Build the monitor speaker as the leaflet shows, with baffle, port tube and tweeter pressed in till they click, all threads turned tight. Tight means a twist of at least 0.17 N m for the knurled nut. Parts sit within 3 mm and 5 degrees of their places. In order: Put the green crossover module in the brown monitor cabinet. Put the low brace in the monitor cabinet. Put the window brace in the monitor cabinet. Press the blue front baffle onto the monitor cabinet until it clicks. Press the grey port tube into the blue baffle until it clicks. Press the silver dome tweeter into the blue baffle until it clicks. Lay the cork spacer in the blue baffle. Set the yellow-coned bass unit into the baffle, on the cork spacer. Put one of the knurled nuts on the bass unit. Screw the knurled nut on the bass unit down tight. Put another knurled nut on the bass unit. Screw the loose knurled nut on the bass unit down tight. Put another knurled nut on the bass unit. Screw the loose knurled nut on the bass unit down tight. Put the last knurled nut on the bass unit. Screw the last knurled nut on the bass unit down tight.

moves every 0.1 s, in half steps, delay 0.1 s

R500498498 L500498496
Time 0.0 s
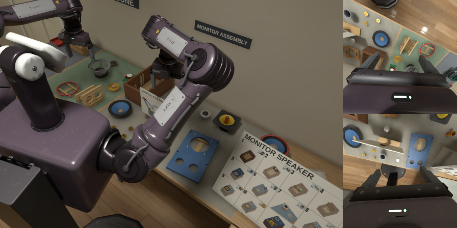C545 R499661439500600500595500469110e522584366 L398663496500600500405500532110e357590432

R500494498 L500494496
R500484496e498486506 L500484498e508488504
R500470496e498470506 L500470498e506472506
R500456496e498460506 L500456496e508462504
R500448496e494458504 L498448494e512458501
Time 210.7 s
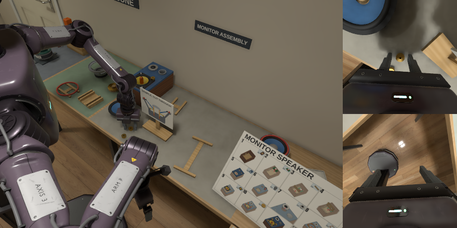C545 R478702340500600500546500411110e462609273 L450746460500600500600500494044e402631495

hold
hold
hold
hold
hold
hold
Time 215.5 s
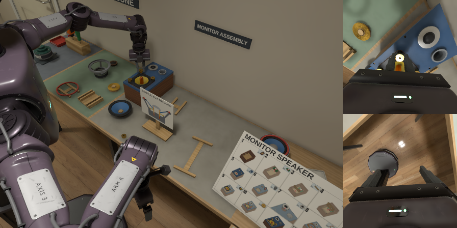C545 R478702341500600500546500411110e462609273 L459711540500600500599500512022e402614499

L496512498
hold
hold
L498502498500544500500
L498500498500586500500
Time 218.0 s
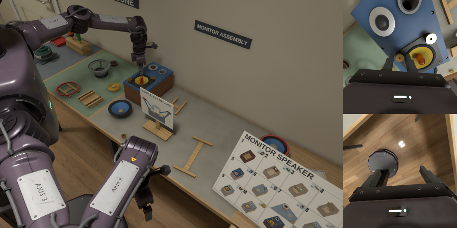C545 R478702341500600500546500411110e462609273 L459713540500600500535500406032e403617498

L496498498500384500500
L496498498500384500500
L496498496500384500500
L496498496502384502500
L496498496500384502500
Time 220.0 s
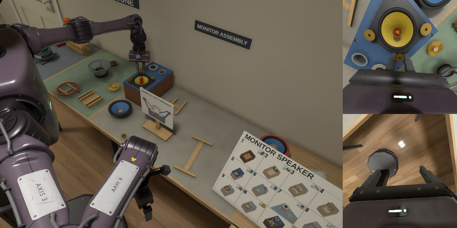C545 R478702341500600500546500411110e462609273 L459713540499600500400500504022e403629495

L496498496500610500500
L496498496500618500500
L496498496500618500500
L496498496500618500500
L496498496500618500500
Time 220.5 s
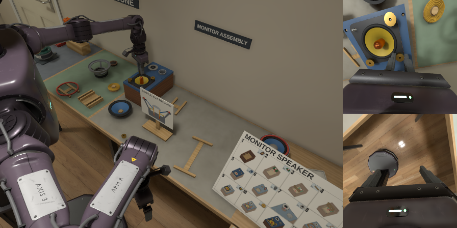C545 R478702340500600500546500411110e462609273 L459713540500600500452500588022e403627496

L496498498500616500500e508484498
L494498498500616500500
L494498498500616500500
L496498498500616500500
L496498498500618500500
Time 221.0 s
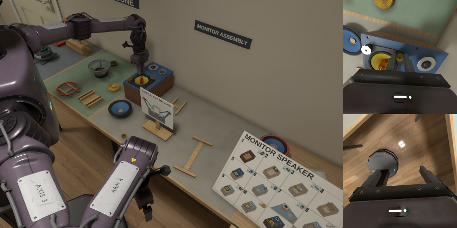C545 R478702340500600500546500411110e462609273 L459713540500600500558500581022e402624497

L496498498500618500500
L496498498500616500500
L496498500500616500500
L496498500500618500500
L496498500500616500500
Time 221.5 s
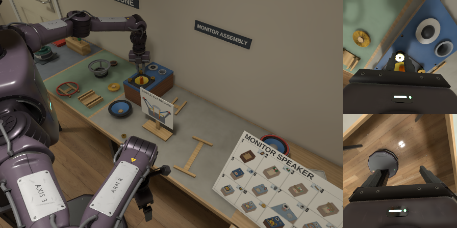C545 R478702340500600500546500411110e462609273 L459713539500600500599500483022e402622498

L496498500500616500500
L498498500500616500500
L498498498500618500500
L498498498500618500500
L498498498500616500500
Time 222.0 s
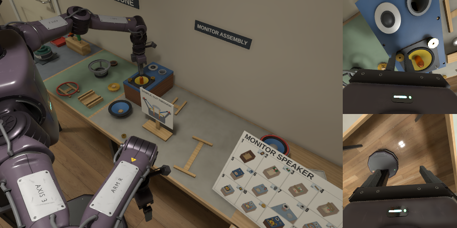C545 R478702340500600500546500411110e462609273 L459713540500600500527500404022e402618498

L498498498500616498500
L498498498500618500510
L498498498500618500500
L498498498500608500500
L498498498500566500500
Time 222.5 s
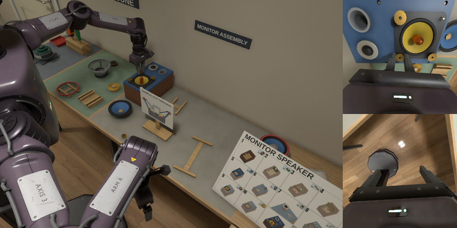C545 R478702341500600500546500411110e462609273 L459713540500600500426500433023e403612498

L496498498500524500500
hold
hold
hold
hold
L498498498500450500500
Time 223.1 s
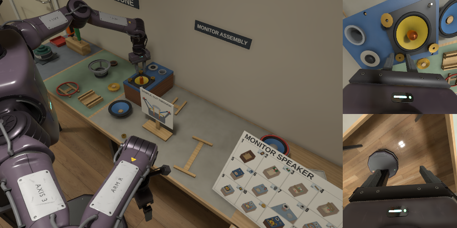C545 R478702341500600500546500411110e462609273 L459713540500600500414500449032e403611498

L498498496500402500500
L496498496500386500500
L496498498500386500500
L496500498500386500500
L496500498500386500500
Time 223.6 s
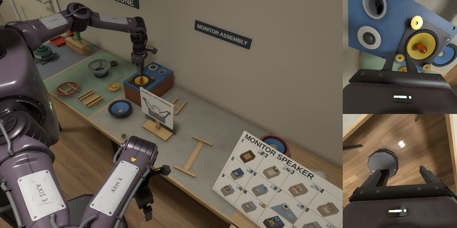C545 R478702341500600500546500411110e462609273 L459713540500600500478500403032e402615498

L496498498500386500500
L496498496500386500500
L496498496500386500500
L496498498502386500500
L498498496502386500500
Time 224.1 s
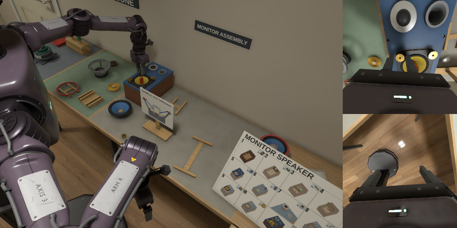C545 R478702341500600500546500411110e462609273 L459713540500600499576500436032e402620498

L496498496500386500500
L496500496500386500500
L496498496500386500500
L496498496500386500500
L496498496500386500500
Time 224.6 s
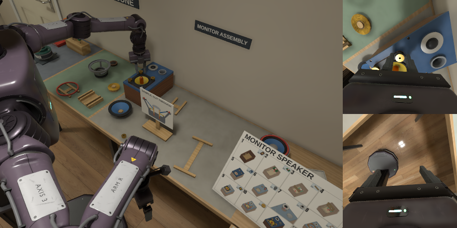C545 R478702341500600500546500411110e462609273 L459713540500600500592500538032e402624497

L496498496500386500500
L496498498500386500500
L496498496500386500500
L496498496500386500500
L496498498500386500500
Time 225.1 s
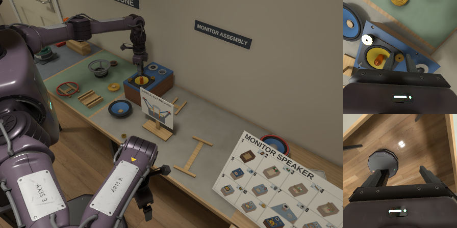C545 R478702341500600500546500411110e462609273 L459713540500600500508500600032e402626497

L496498496500386500500
L496498494500386500500
L496498496500384500481e512498493
L496498496500384500500
L498496496500402500500
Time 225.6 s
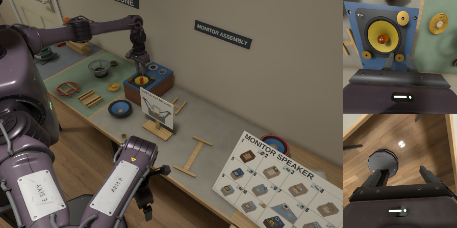C545 R478702341500600500546500411110e462609273 L459713540500600500415500552032e402628496

L496498496500484500500
L496498496500572500500
L496498496500610500500
L496498496500616500500
L496498496500618500500
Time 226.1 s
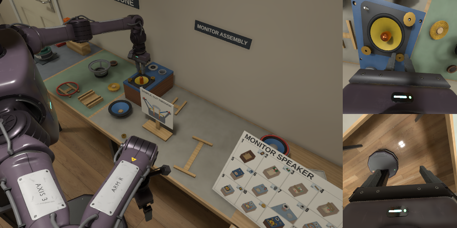C545 R478702341500600500546500411110e462609273 L459713540500600500419500559022e403627496

L496498498500618500500
L496498498500616498500
L496498498500616498500
L496498498500618500500
L496498498500618500500
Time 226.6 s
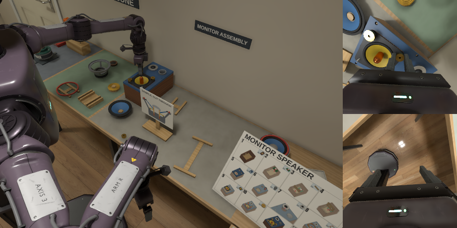C545 R478702340500600500546500411110e462609273 L459713540500600500518500598022e403626496

L496498498500616500500
L496498498500616500500
L496498498500618500500
L496498498500616500500
L496498498500616500500
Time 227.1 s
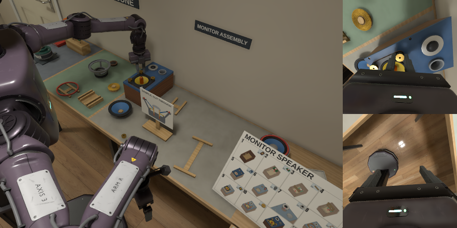C545 R478702340500600500546500411110e462609273 L459713540500600500596500526022e403623497

L496498498500618500500e508482500
L496498498500618500500
L496498498500616500500
L496498498500616500500
L496498498500616500500
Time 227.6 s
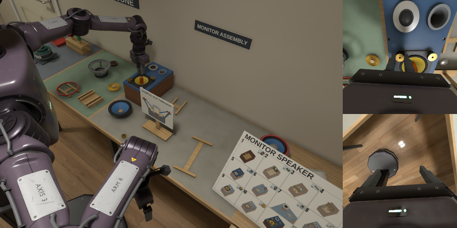C545 R478702340500600500546500411110e462609273 L459713540500600500566500425022e402619498

L498498498500618500500
L498498498500618500500
L498498498500616500500
L498498498500616500510
L498498498500618500500
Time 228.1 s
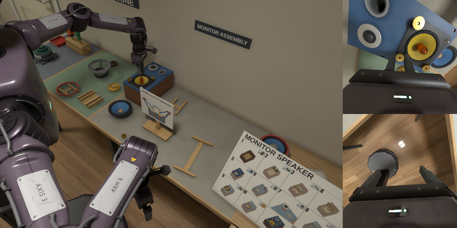C545 R478702341500600500546500411110e462609273 L459713540500600500461500408022e403614498

L496498498500600500500
L496498498500518500500
L496498498500430500500
L496498498500390500500
L496500498500382500500
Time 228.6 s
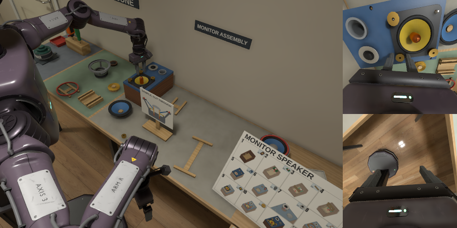C545 R478702341500600500546500411110e462609273 L459713540500600500429500429032e403612498

L496500496500382500500
L496498496500382500500
L496498498500382500500
L496498498500384500500
L498498496500384500500
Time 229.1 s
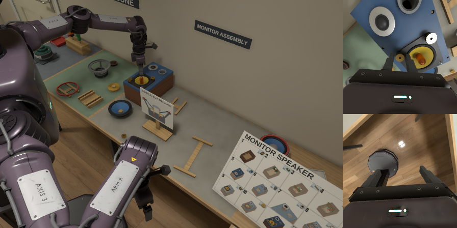C545 R478702341500600500546500411110e462609273 L459713540500600500534500406032e402618498

L498498496500384500500
L496498498500382500500
L496498498500382500500
L496500496500384500500
L496498496500384500500
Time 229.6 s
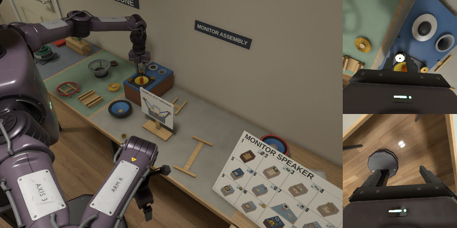C545 R478702341500600500546500411110e462609273 L459713540500600500599500490032e402622497

L496498496500384500500
L496498496500384500500
L496498496500384502500
L496498496500382502500
L496498496500384500500
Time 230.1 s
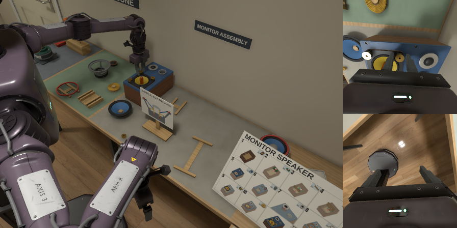C545 R478702341500600500546500411110e462609273 L459713540500600500553500585032e403625496

L496498496500384500500
L496498496500384500500
L496498496500384500500
L496498496500382500500
L498498494502382500481
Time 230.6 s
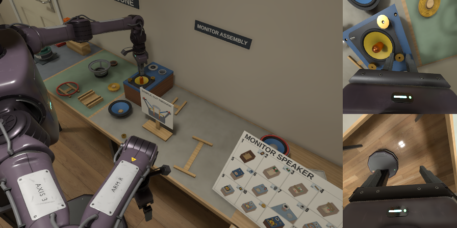C545 R478702341500600500546500411110e462609273 L459713540500600499447500585032e403627496

L496498496502384500500
L494498496500392500500
L496498496500432500500
hold
hold
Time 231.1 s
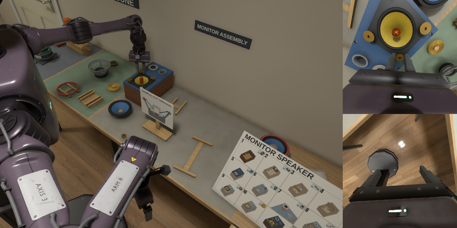C545 R478702341500600500546500411110e462609273 L459713540500600500400500505023e402629496

L496498496500500500500
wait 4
L494496496
hold
hold
hold
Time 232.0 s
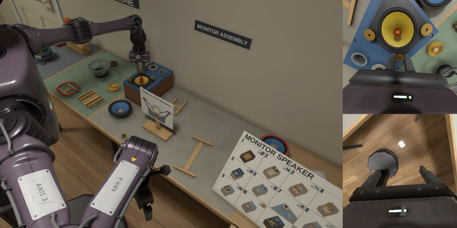C545 R478702341500600500546500411110e462609273 L459713540500600500400500504023e401630496

L494496496500548500500
L496496496500598500500
L494496496500614500500
L494496496500616500500
L494496496500616500500e514482499
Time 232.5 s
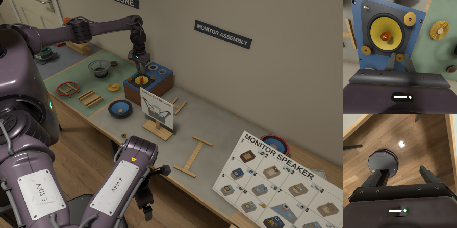C545 R478702341500600500546500411110e462609273 L459713540500600500419500558023e401629496

L494496496498614500500
L494496496500614500500
L494496496500614500500
L494496496500614500500
L494496496500614500500
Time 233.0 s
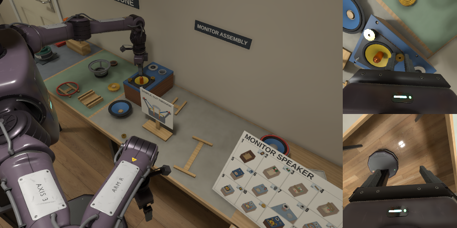C545 R478702341500600500546500411110e462609273 L459713540500600500515500599023e402626497

L494496496500616500500
L494496496500616500500
L494496498500614500500
L494496498500614500500
L494496498500614500500
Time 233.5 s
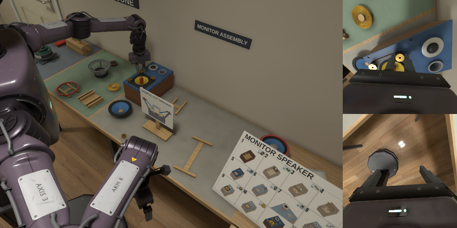C545 R478702341500600500546500411110e462609273 L459713539500600499595500532023e402623497

L494496498502614500500
L496496498502614500500
L496496498500614500500
L496496498500614500500
L496496498500614500500
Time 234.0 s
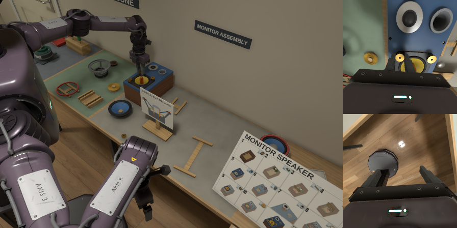C545 R478702341500600500546500411110e462609273 L459713540500600500572500430023e402620498

L496496498500616500500
L496496498500616500510
L496496496500614500509
L496496496500598500500
L496496496500516500500
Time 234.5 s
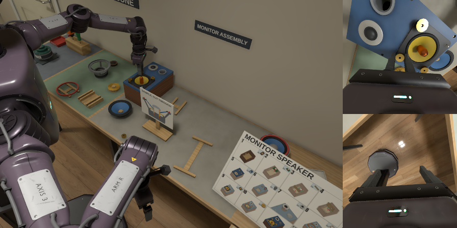C545 R478702341500600500546500411110e462609273 L459713540500600500471500404023e402615499

L496496496500428500500
L496498496500390500500
L496500498500384500500
L496500498500382500500
L498500498500384500500
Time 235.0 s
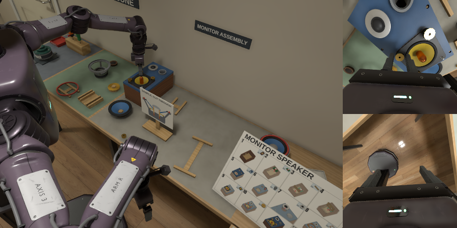C545 R478702340500600500546500411110e462609273 L459713540500600500522500403032e402618498

L496498498500384500500
L496498496500382500500
L496498496500384500500
L496498494500384500500
L498498496500382500500
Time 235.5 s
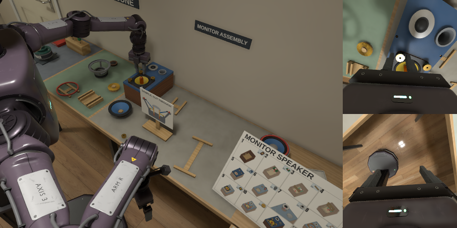C545 R478702341500600500546500411110e462609273 L459713540500600500597500477032e402622498

L496498498500382500500
L496498496500384500500
L494498496500384502500
L496498496500384500500
L498498496500384500500
